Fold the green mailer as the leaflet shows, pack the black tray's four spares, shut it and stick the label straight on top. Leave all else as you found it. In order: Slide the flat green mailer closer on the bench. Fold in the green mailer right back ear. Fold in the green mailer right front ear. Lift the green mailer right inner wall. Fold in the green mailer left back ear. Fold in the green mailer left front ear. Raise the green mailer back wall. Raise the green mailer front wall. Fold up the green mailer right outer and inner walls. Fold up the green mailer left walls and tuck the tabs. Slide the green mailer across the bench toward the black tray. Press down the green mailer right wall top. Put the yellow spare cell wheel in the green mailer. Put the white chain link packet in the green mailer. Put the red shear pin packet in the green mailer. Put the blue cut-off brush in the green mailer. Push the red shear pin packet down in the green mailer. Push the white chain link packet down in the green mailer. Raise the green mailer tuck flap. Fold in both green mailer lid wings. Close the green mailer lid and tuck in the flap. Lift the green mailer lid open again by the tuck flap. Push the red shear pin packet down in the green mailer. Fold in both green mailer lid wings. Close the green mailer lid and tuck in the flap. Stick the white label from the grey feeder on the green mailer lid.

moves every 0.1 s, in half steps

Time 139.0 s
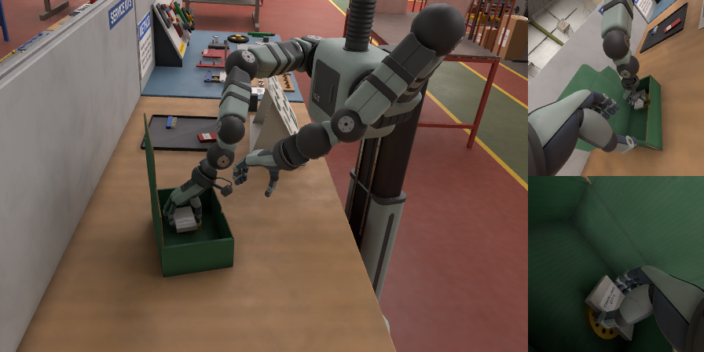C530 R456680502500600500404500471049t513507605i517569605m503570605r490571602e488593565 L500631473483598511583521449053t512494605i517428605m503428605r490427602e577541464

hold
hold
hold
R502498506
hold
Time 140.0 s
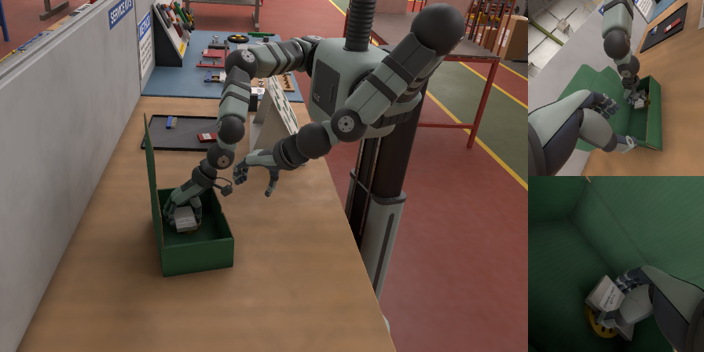C530 R456680502500600500404500471049t513507605i517569605m503570605r490571602e488593565 L500631474483598511583521449053t512494605i517428605m503428605r490427602e577541464

R502502502
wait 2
R502500502t501515499i500492499m500496499
R502498502t500505500i500497500m500499500r500499500
R502496502t500499500i500501500m500501500r500501500
R502490504500500500500
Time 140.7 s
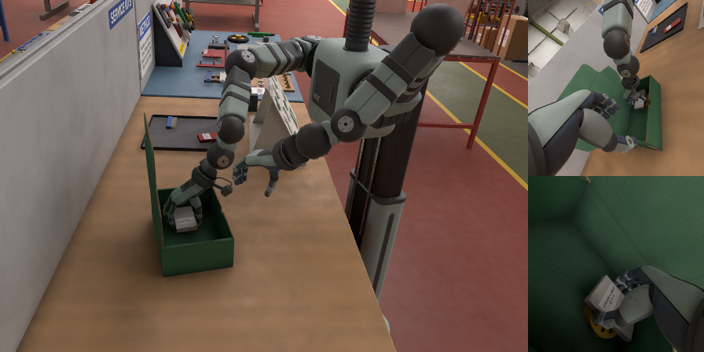C530 R456680502500600500404500471052t514505605i517570605m503570605r490571602e488593565 L500631474483598511583521449053t512494605i517428605m503428605r490427602e576541463

R502470504i500501500m500501500r500502500
R502444502t499500500i500501500m500501500
R502422504t500498500i500503500m500503500r500503500
R502412508500498500500t500494500i500508500m500507500r500507500
R502416528500490500500t500491500i500510500m500510500r500510500
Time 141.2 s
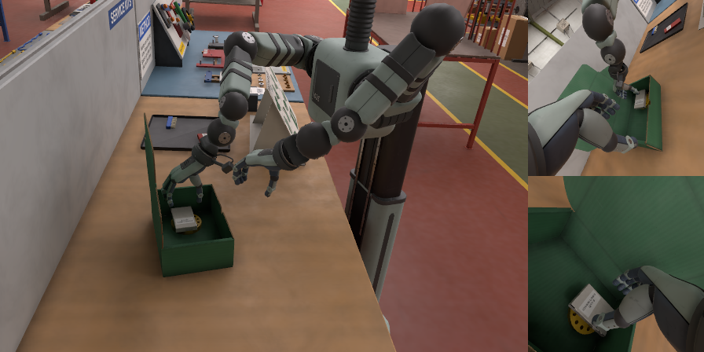C530 R456662503500600500405500470062t514501605i517576606m503576605r490577602e487582568 L500631474483598511583521449053t512494605i517428605m503428605r490427602e577541464

R503430554500484500500t499491500i500510500m500510500r500509500
R501456580500476500500t499495500r500506500e454454593
R502482598500468500500e451468613
R504496604500466500500e459478620
R506500605500466500500e466490626
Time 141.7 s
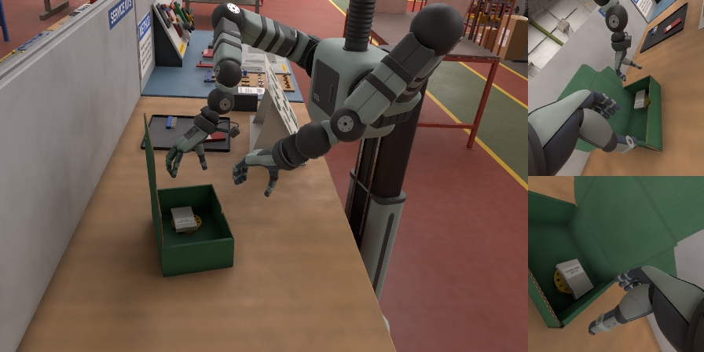C530 R456654527499600500416499446077t513494605i517584605m503584605r490584602e476569595 L500631474483598511583520449053t512494605i517428605m503428605r490427602e577541463

R506500603500466498500e478494631
R506498603500466498500e490500636
R504498604500466500500
R502500604500466500500
R502500604498466500500
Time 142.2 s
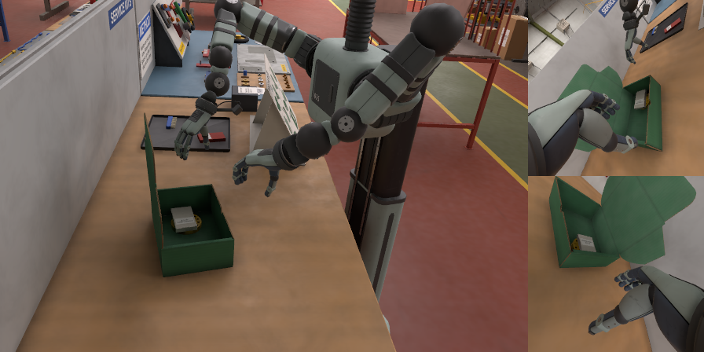C530 R457654555500600500438500422077t513494605i517584605m503584605r490584602e475570632 L500631474483598511583521449053t512494605i517428605m503428605r490427602e577541463

R502498604498466500500
R502498604500466500500
R502498602500466500500
R502498602500466502500
R502500602500466502500
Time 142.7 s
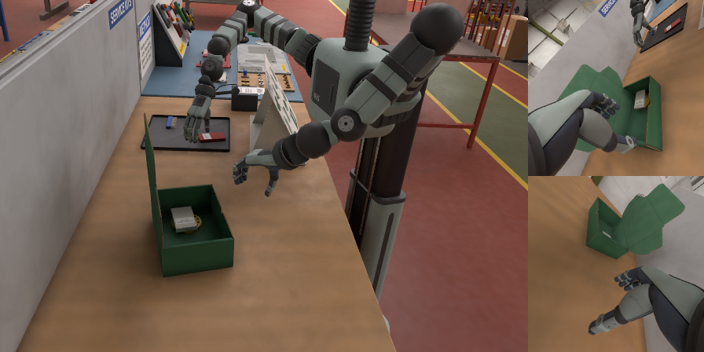C530 R457654581500600500462499407077t513494605i517584605m503584605r490584602e490578664 L500631474483598511583521449053t512494605i517428605m503428605r490427602e577541463

R502500602502466500500
R502500600502466500500
R500500600500466500500
R500500602500466502500
R502500604502466502500
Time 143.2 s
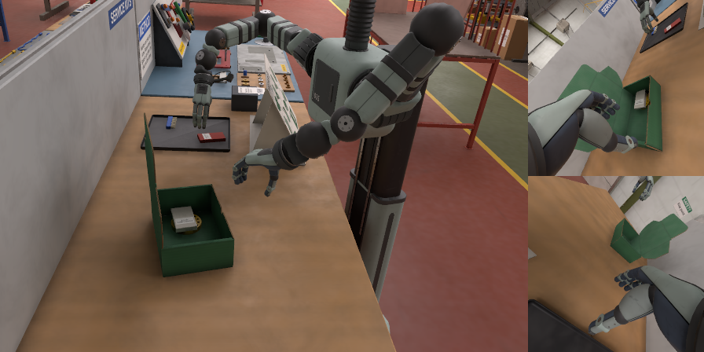C530 R458654612499600499497499400077t513494605i517584605m503584605r490584602e505587679 L500631474483598511583520449053t512494605i517428605m503428605r490427602e576541463

R502500604502466500500
R500500602502466500500
R500502600502466500500
R501524586504470500500e479486487
R500548568504478502500
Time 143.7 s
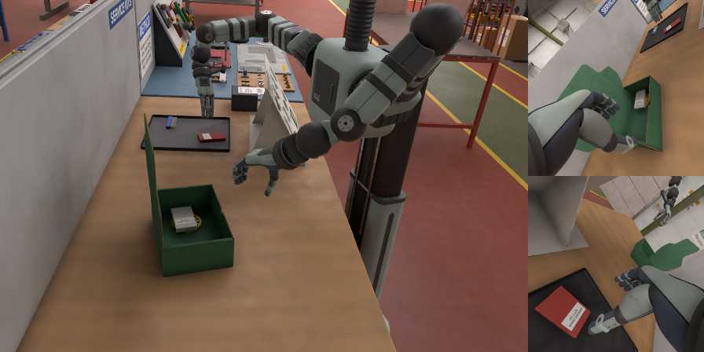C530 R458658638500600499527499404077t513494605i517584605m503584605r490584602e506588679 L500631474483598511583520449053t512494605i517428605m503428605r490427602e576541463

R502560538502488500500
R501556512
R502532502
R502508500
hold
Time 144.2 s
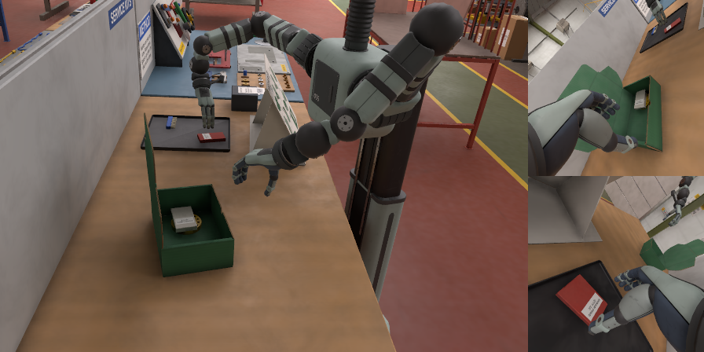C530 R458668642500600500530499405077t513494605i517584605m503584605r490584602e503588677 L500631474483598511583520449053t512494605i517428605m503428605r490427602e577541463

hold
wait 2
R502500498
R502500496
hold
hold
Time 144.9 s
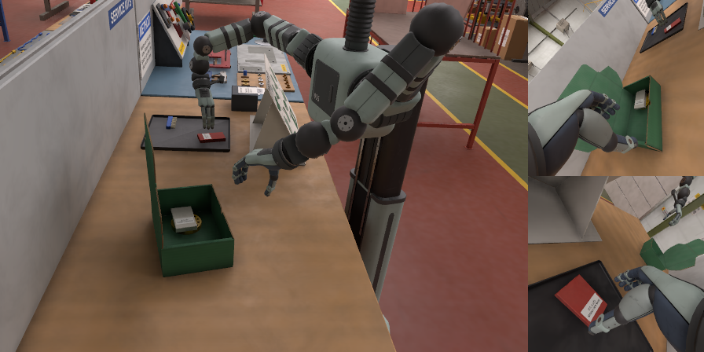C530 R458668641500600500530500405077t513494605i517584605m503584605r490584602e503588677 L500631474483598511583520449053t512494605i517428605m503428605r490427602e577541463

hold
R516512503t500503500i500497500m500496500r500496500
R528528508t500504500i500495500m500494500r500494500
R524534507t500504500
R512534503t500503500i500497500
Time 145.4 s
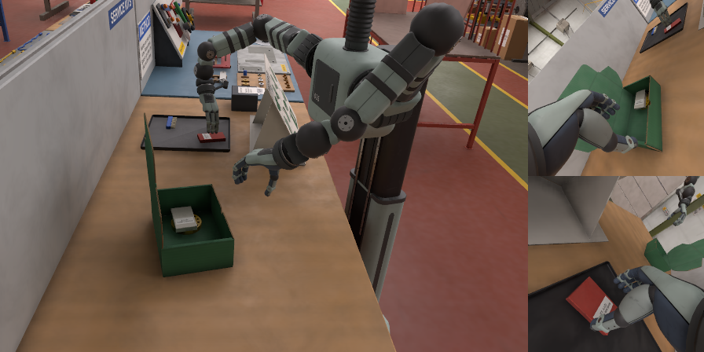C530 R462674643500600500530500405067t513499605i517579606m503579605r490579602e505591679 L500631474483598511583520449053t512494605i517428605m503428605r490427602e577541463

R504534500t500508501i500496501m500497501
R502534498t500499500i500499500m500500501
R502532498t500501500m500499500
R504528500t500510500i500495500m500497499
R504516500500502502500t501521499i500489500m500494499
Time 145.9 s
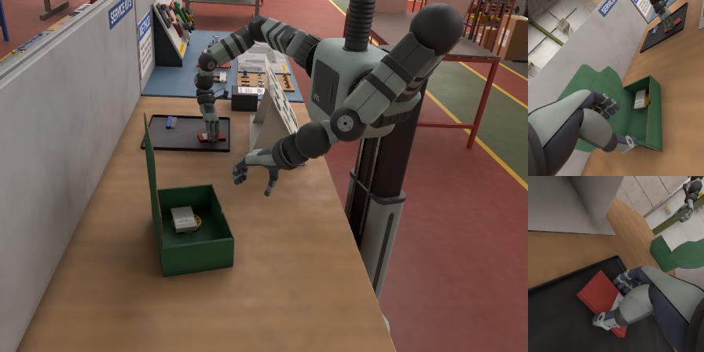C530 R462683642500600500530500405057t513505605i517575606m503575605r490578602e502592677 L500631474483598511583520449053t512494605i517428605m503428605r490427602e577541463

R502504500t500496499i500502500m500502500
hold
Rt500490499i500506499
Rt500498499i500501499m500497500r500498500
Rt500504500i500497500m500495500r500494500
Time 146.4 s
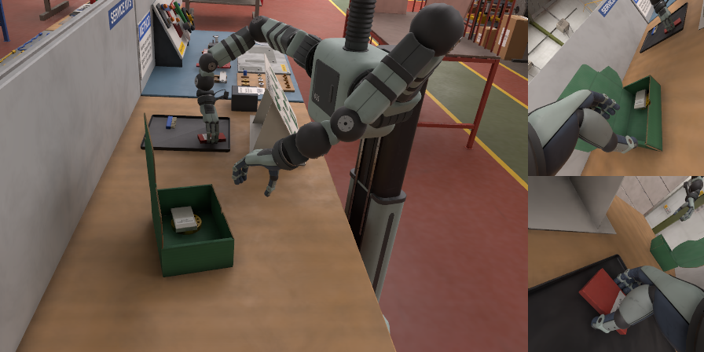C530 R462683642500600500529500404065t513500604i517578605m503577605r490578602e502592677 L500631474483598511583520449053t512494605i517428605m503428605r490427602e576541463

Ri500495500m500495500
Rt500507500i500494500m500495500r500494500
Ri500495500m500495500r500495500
Rt500506500i500495500m500495500r500495500
Rt500501500i500495500m500499500r500495500
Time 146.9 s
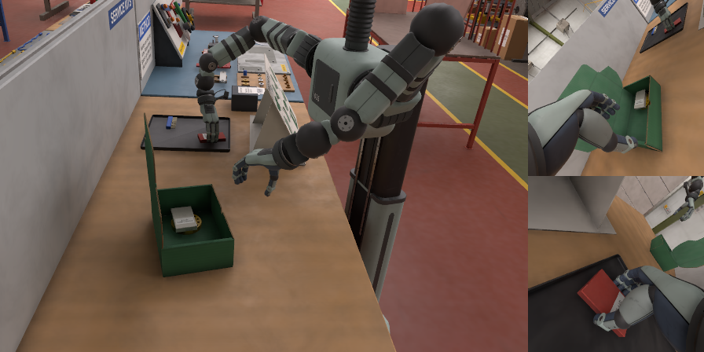C530 R462683642500600500529500404052t513505604i517570605m503570605r490569602e502592677 L500631474483598511583520449053t512494605i517428605m503428605r490427602e577541463

Ri500495500m500501500r500501500
Rt500507500i500498500m500498499r500499500
Rt500516500i500495500m500496500
Rt501523498i500491499m500494499r500497500
Rt501523498i500490499
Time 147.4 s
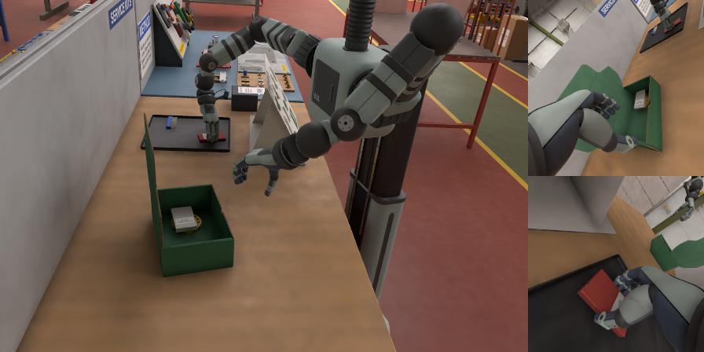C530 R462683643499600500529500404050t513507605i517569605m503569605r489569602e502592677 L500631474483598511583520449053t512494605i517428605m503428605r490427602e577541463

R502496500t501522497i500488499m500493499
R502480500t501522497r500497500
R502460498
R502450498r500496500
R504452500
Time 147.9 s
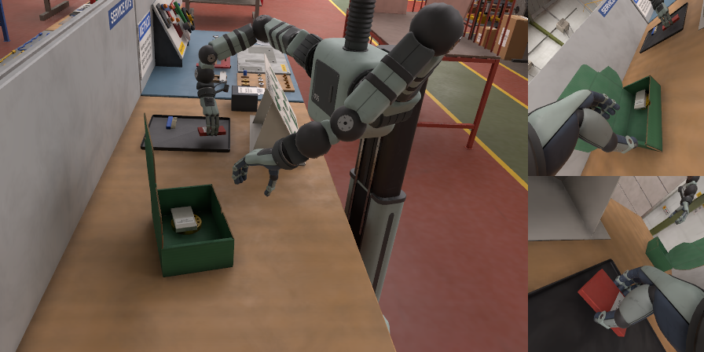C530 R462675642500600500529500404049t513507605i518569605m503569605r489569602e505591679 L500631474483598511583520449053t512494605i517428605m503428605r490427602e577541463

R502470500
hold
hold
hold
R504472500
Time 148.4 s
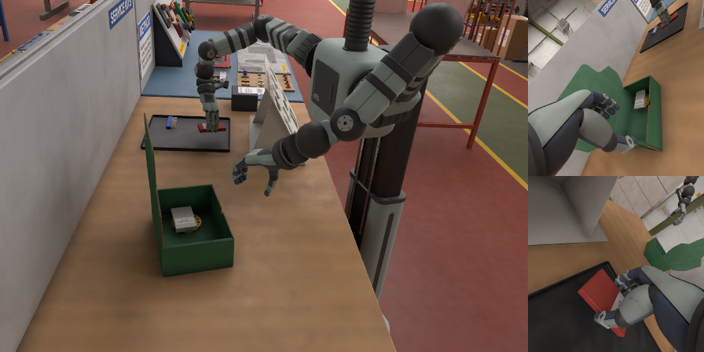C530 R462672643500600500529500404049t513507605i518569605m503569605r489569602e506591679 L500631474483598511583520449053t512494605i517428605m503428605r490427602e577541463

R504442498
R503424490
R501420476
R501440444
R501468416
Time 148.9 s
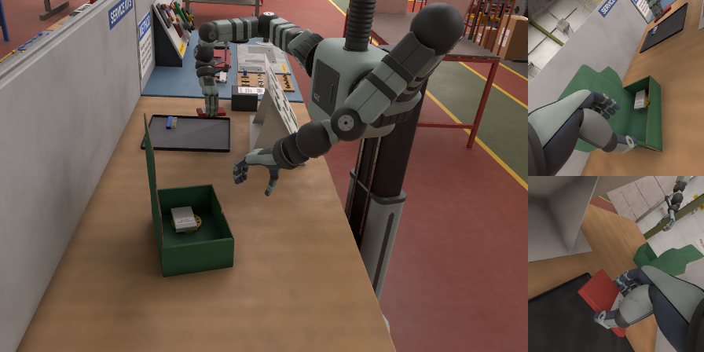C530 R462655633499600500529500404049t513507605i518569605m503569605r489569602e508589680 L500631474483598511583520449053t512494605i517428605m503428605r490427602e577541463

R500486400502498498500
R500494398t499521497e461476476
R500498398e458482469
R500500398e454476461
R500498398
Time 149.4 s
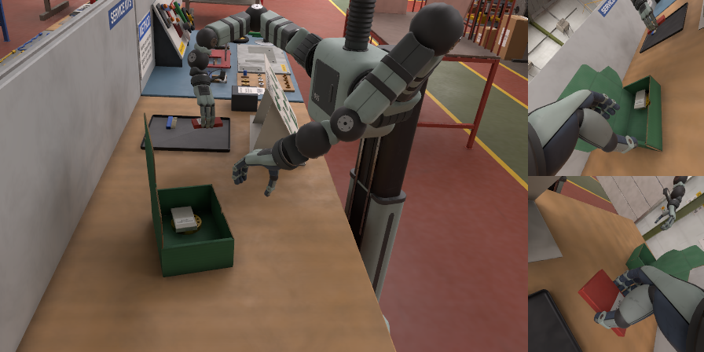C530 R461654608500600501530501405049t513507605i518569606m503569605r489569602e497582672 L500631474483598511583520449053t512494605i517428605m503428605r490427602e576541463

R500498396498502500500
R498498396
R498500398
R498500398
R498498398
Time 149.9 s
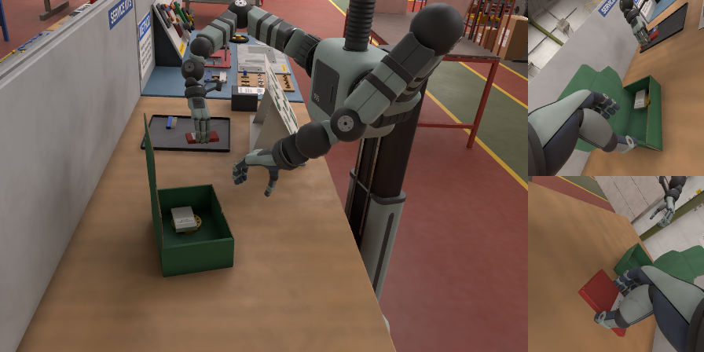C530 R460654579500600500529500404049t513507605i518569606m503569605r489569602e483576656 L500631474483598511583520449053t512494605i517428605m503428605r490427602e577541463

R498498400e455502419
R498498400e459506415
R498498400e465504414
R498498400e471504410
R498498400500500500500e477506408
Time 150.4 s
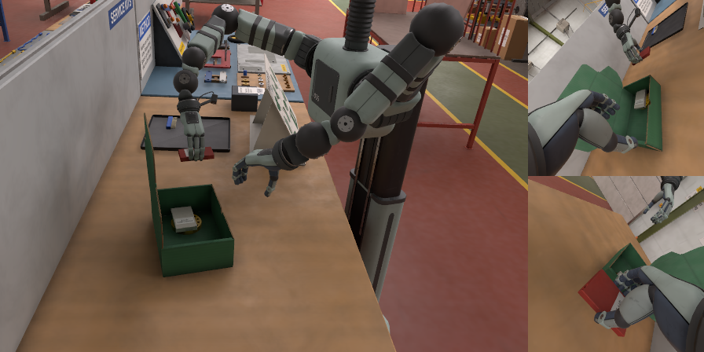C530 R458654550500600500529500404049t513507605i518569606m503569605r489569602e473577633 L500631474483598511583520449053t512494605i517428605m503428605r490427602e577541463

R496498402e484506407
R498498402e490508405
R498498400e496512404
R498498402500502502500e504514400
R498500404e510520400
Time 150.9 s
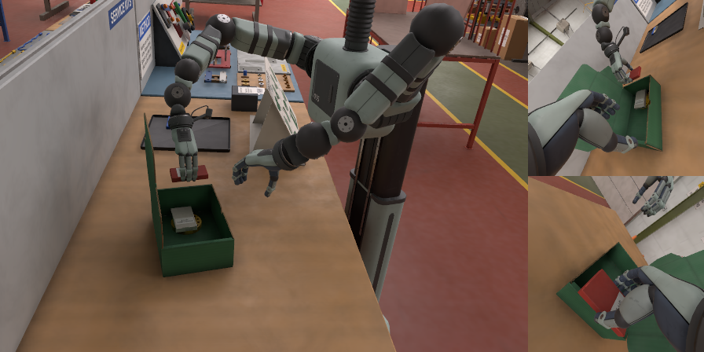C530 R457654519500600500529500404049t513507605i518569606m503569605r489569602e471579606 L500631474483598511583520449053t512494605i517428605m503428605r490427602e577541463

R497514412
R498532428
R498554460
R499570488
R500564502
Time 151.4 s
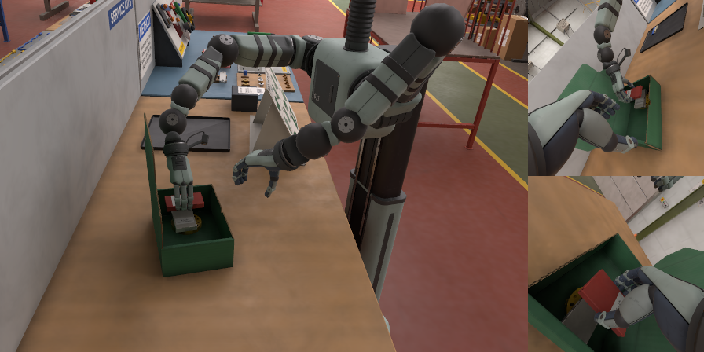C530 R456668505500600500529500404049t513507605i518569606m503569605r489569602e474589588 L500631473483598511583521449053t512494605i517428605m503428605r490427602e577541463

R502550504
R502538504
R502530504500500500500
R502516502
hold
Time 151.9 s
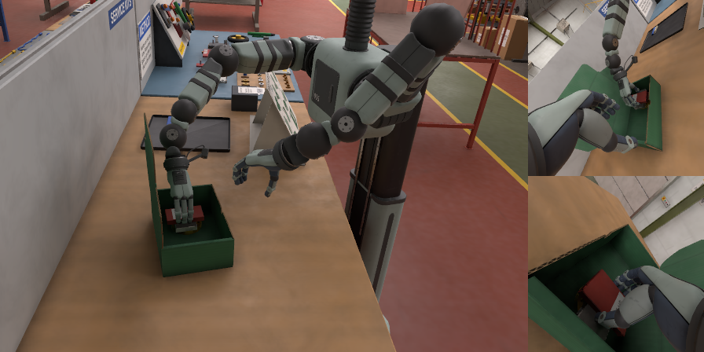C530 R457676505500600500529500404049t513507605i518569606m503569605r489569602e475596586 L500631473483598511583521449053t512494605i517428605m503428605r490427602e577541463

hold
hold
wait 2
R502496506
hold
hold
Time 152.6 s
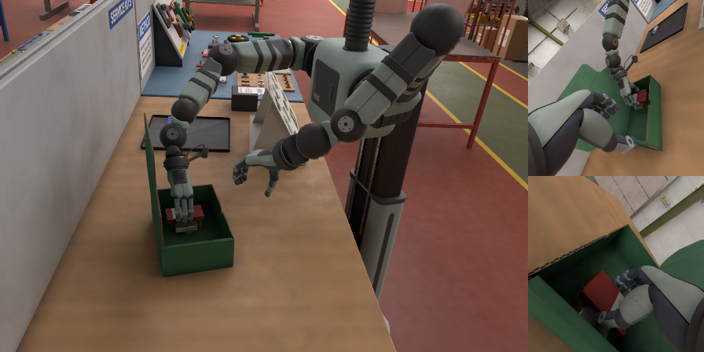C530 R456676506500600500529500404049t513507605i518569606m503569605r489569602e474596586 L500631474483598511583521449053t512494605i517428605m503428605r490427602e577541463

hold
R502502502
R502504502
hold
R502500504
hold
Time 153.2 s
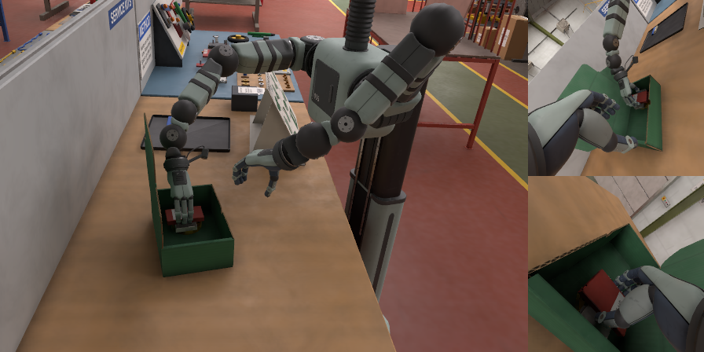C530 R456677505500600500529500404049t513507605i518569606m503569605r489569602e475596586 L500631474483598511583521449053t512494605i517428605m503428605r490427602e577541463

hold
Rt499516498i499491499m501495499r501497500
Rt499505500i500497500m500498500r500499500
Rt500499500i500501500m500501500r500501500
hold
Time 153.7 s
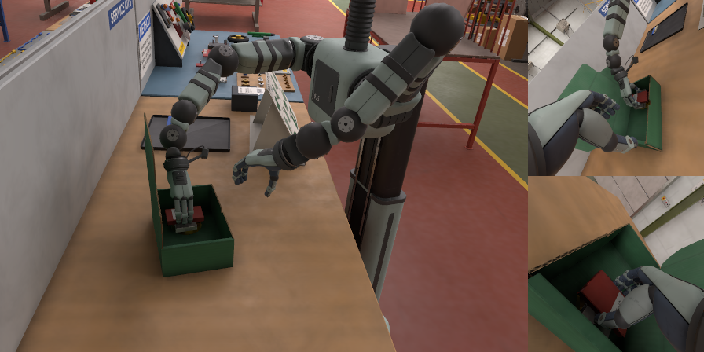C530 R456677506500600500529500404051t512505604i517569606m503569606r489569602e475596586 L500631474483598511583521449053t512494605i517428605m503428605r490427602e577541463

Ri500501500m500501500r500501500
Rt500501500i500501500m500501500r500501500
Rt500498500i500503500m500503500r500503500
Rt500494500i500508500m500507500r500508500
Rt500491500i500510500m500510500r500511500
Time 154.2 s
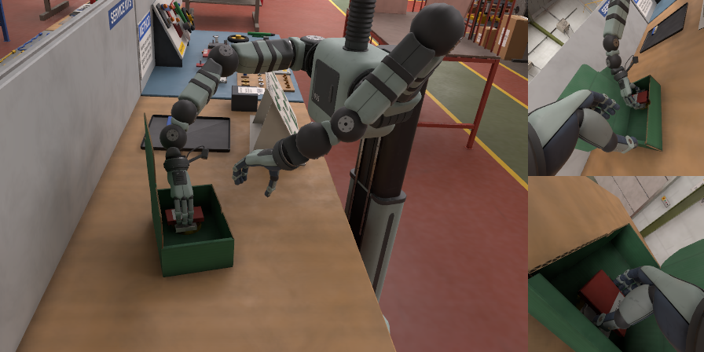C530 R456677506500600500529500404058t513503605i517574606m503574606r489574602e475596586 L500631474483598511583521449053t512494605i517428605m503428605r490427602e577541463

Rt500494500
R502498502
hold
hold
R502496502
R502490504
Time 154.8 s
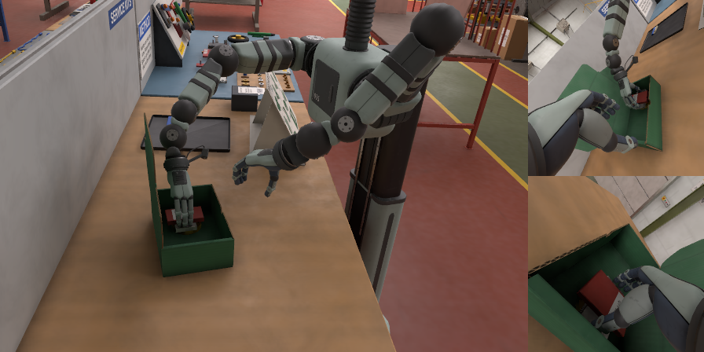C530 R456677505500600500529500404072t513497604i517581606m503581605r489582602e475596586 L500631474483598511583521449053t512494605i517428605m503428605r490427602e577541463

R502468504
R502444504
R502422506
R499414516500504500500e494452526
R493426544500512500500
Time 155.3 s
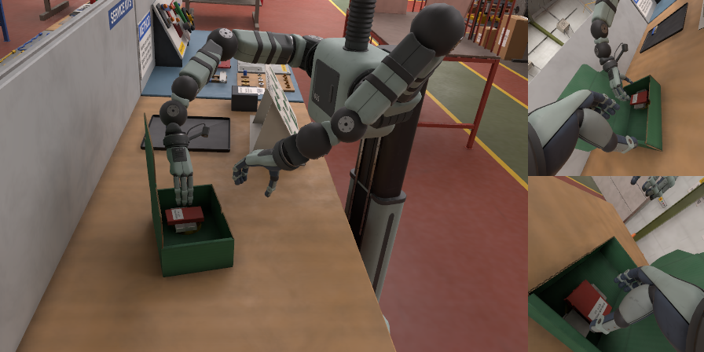C530 R456659508500600500526500403072t513497604i517581606m503581605r489582602e473586590 L500631473483598511583521449053t512494605i517428605m503428605r490427602e577541463

R486448573500522500500
R482472593500528500500
R480490601500530500500
R480498603500530500500e496500602
R480500603500532500500
